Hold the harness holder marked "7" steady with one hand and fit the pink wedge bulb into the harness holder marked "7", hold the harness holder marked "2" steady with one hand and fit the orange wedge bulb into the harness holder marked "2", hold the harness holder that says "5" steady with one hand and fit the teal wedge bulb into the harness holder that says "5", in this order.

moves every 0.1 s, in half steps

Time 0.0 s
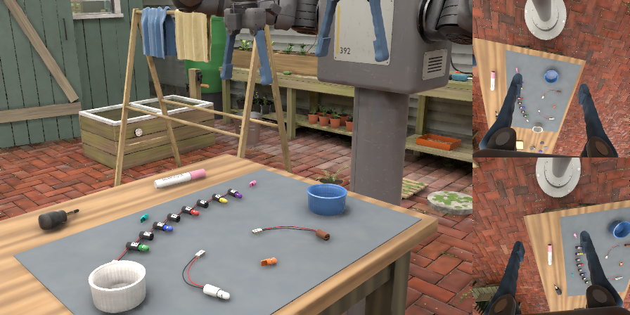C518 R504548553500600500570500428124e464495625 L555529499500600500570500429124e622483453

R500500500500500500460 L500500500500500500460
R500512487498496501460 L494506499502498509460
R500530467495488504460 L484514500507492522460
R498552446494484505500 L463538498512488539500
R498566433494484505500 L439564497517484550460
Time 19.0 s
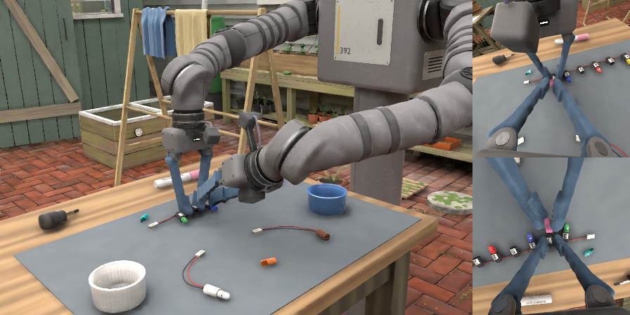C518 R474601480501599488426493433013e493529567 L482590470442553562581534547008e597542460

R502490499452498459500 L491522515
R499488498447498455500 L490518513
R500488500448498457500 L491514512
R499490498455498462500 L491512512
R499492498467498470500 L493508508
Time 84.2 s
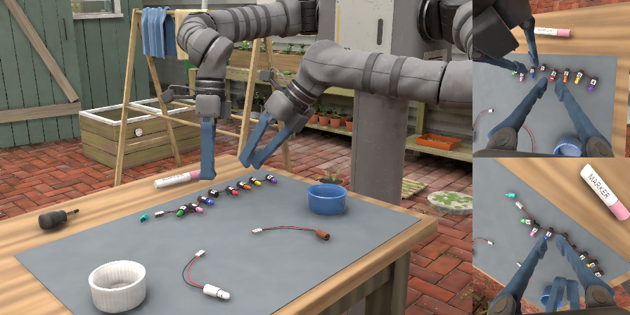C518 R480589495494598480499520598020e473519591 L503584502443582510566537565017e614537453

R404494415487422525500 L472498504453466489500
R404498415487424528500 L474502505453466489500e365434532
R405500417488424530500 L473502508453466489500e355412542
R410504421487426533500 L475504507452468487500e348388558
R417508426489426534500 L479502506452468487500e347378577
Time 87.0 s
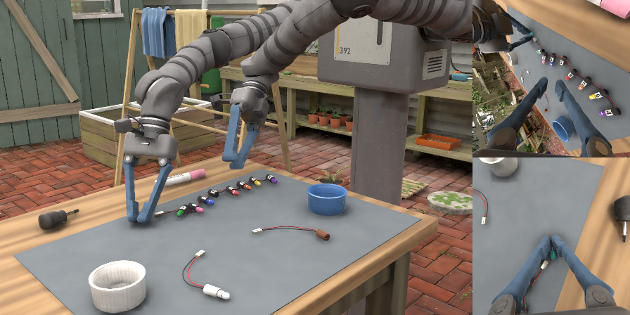C518 R449601468485586452405500531005e484530578 L495584504473567431545572552017e554497491

R501500504
R501500504
R501500504500500500494
hold
hold
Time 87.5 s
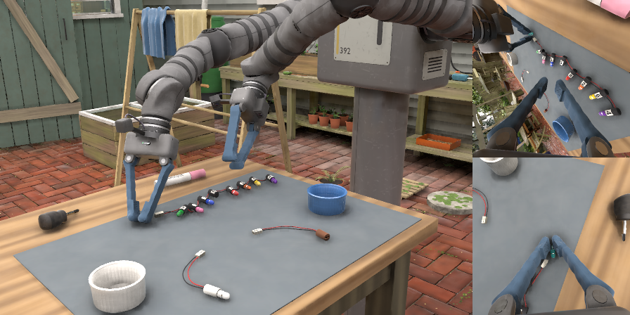C518 R450601468485586452405500531005e483530579 L495584504473567431545572552017e554497491

hold
hold
hold
hold
R500490500
R501478502502500499500 Le498492507
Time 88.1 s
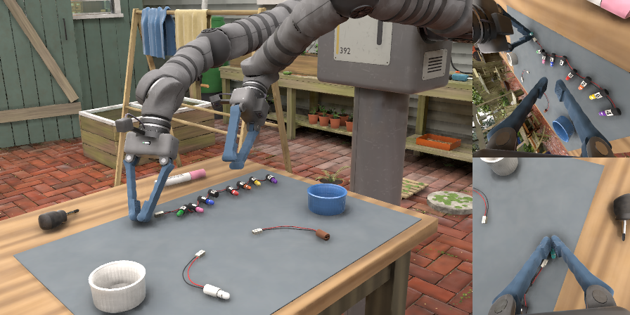C518 R450600469485586452405500531001e483530579 L495585504473567431545572552017e554497491

R509462508509504488500
R525454519517506476500 Le497482512
R553454535524510463500
R582460553530512457500 Le495482514
R603472570532514457500
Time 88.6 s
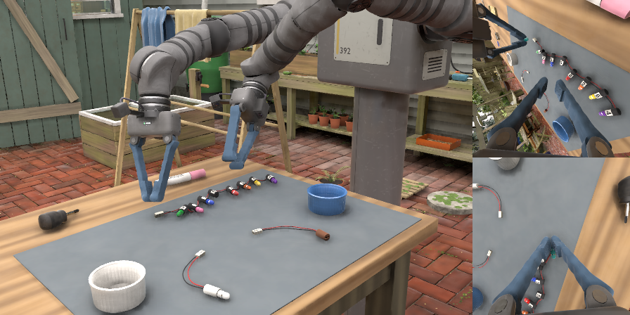C518 R458592475500593464408514538001e483523577 L495585504473567431545572552017e553494493

R614484578534514459500 Le495482514
R618494583535512460500 L500500500
R619500584535512460500
R610504579536512462500
R599504572537514463500
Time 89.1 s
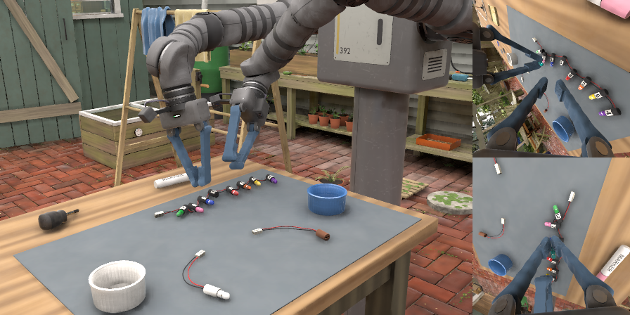C518 R481591491523596485418527551001e478519583 L495585504473567431545572552017e553492494

R576504555538512468500
R554504539535512470500
R530502522527508479500
hold
hold
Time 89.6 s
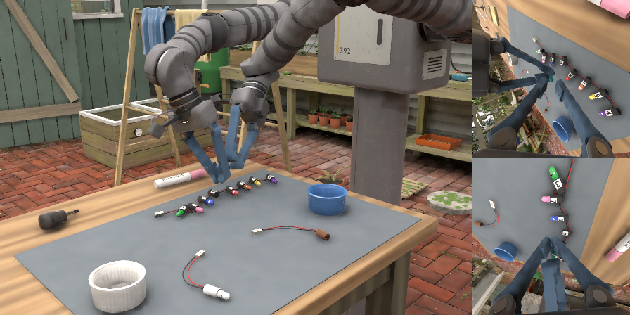C518 R490591497538593501427529561001e482520578 L495585504473567431545572552017e553492494

hold
hold
L495506494492502503500
L491512489488502507500
L489516483488502507500
L491516482
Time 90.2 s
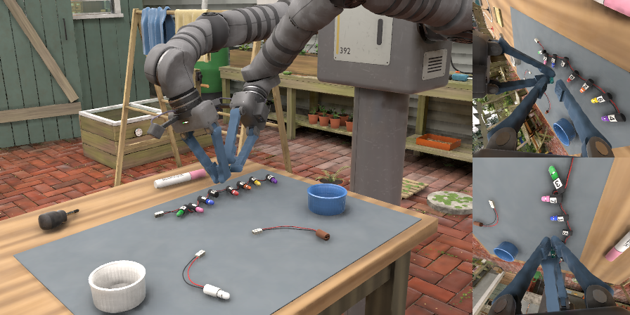C518 R490591497538593502427529561001e482520577 L494586502471563428544576548017e551493496

L495512487497500502500
L497506492498500501483
hold
L499502498
hold
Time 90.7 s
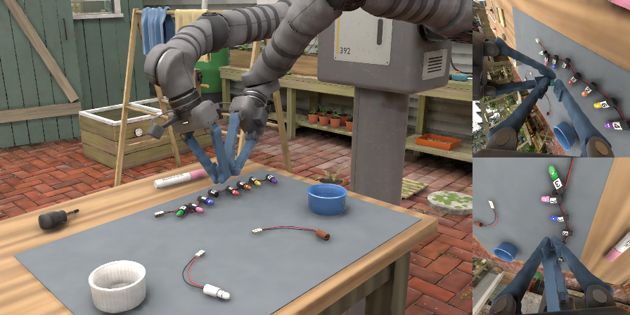C518 R490592497538593502427529561001e482520577 L493587501470561427543577547009e551494496

hold
hold
R502498499499500498516
hold
hold
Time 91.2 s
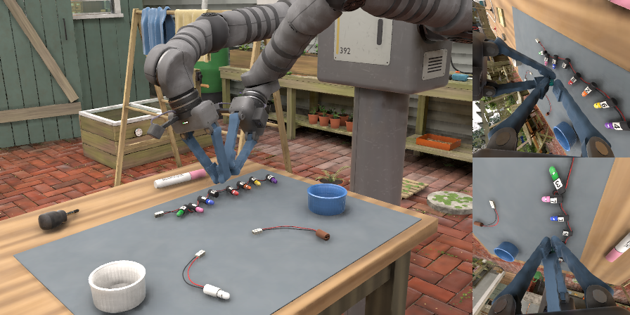C518 R490592497538592501427529561001e482520577 L493587501470561427543577547008e551494496

hold
hold
hold
R499502498
R494510489 L501496502
R491520482500498500500 L504494505503500500500
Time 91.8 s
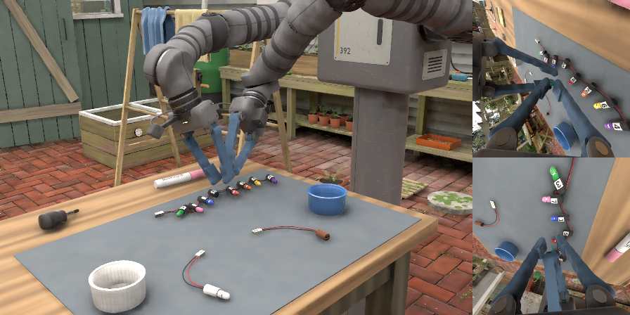C518 R490592497538592501427530561022e482520577 L493588501470561427543577547008e551494496

R490520480497492502500 L506494508515506506500
R492514486494484505500 L510496510528512513500
R493508491489472509500 L520498510543518520500
R492506496484460512500 L530500509556522522500
R488506501482446516500 L541500506566526522500
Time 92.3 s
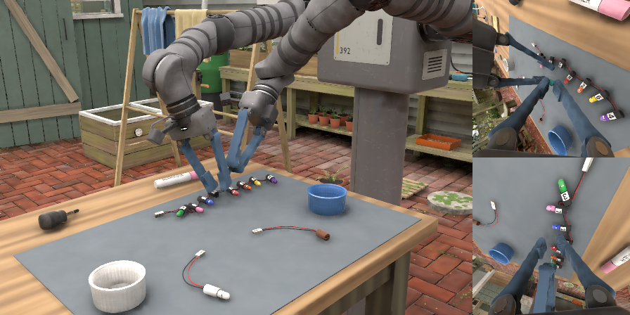C518 R488594494535594501418530549022e486521573 L496587502459571443541570559008e562494481

R486504508479436519500 L542500502573528525500
R485500517480430520500 L538500493577528524500
R484496522480428520500 L526500482578528522500
R484494525482428519500 L509500473578528518500
R485494527486430518500 L493498468575528515500
